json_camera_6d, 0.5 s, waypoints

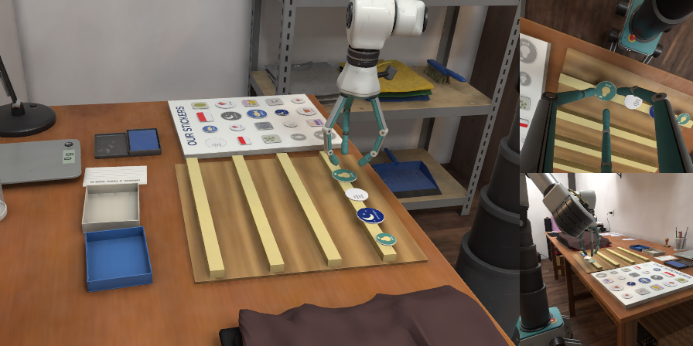R 180 -33 1210, -6 86 50, 5 50 -86, 46, tips 0 -29 200, 26 15 199, -26 15 199. Base. Camera 636, 6 -86 -50
{"arm": {"position": [0.180, -0.033, 1.210], "rotation": [0.997, 0.026, 0.073, 0.050, 0.504, -0.862], "gripper": 0.046, "thumb": [0.000, -0.029, 0.200], "index": [0.026, 0.015, 0.199], "middle": [-0.026, 0.015, 0.199]}, "base": [0.000, 0.000, 0.000]}

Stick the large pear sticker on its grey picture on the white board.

{"arm": {"position": [0.180, -0.033, 1.210], "rotation": [0.997, 0.025, 0.073, 0.050, 0.503, -0.863], "gripper": 0.154, "thumb": [0.000, -0.089, 0.201], "index": [0.077, 0.045, 0.201], "middle": [-0.078, 0.045, 0.201]}, "base": [0.000, 0.000, 0.000]}
